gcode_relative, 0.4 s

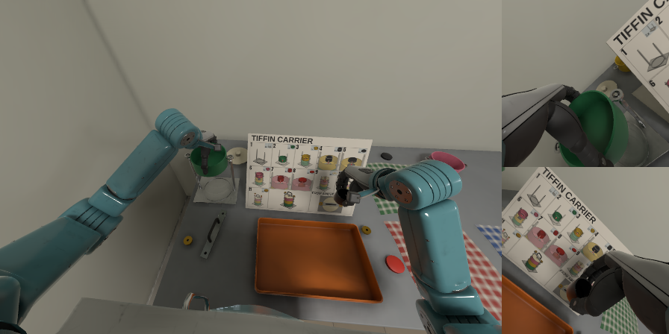R 425 -241 202, 0 0 -100, 100 0 0, 37, tips 16 19 124, 21 71 126, 4 70 125. L 539 188 206, 1 0 -100, -100 -3 -1, 96, tips 16 22 117, 22 -111 119, 5 -110 124. Base. Head 5 48. Camera 133 7 621, 67 6 -74, 9 -100 0

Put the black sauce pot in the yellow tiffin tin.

T1 G91 G1 X0.0 Y0.0 Z0.0 A0.0 B0.0 C0.0 S21.6
T2 G91 G1 X0.1 Y0.0 Z-10.8
